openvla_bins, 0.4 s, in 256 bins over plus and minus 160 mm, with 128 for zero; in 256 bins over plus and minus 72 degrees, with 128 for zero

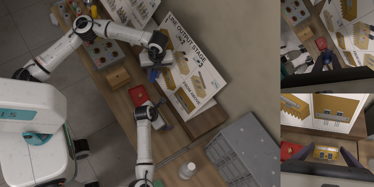R 115 113 1452, 39 13 91, 51 79 -33, 115. L 56 -79 1323, -4 41 91, 99 -14 10, 27. Base. Camera 1415, 4 -41 -91

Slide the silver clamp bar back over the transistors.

128 128 128 128 128 128 197 128 128 128 128 128 128 0 128 128 128
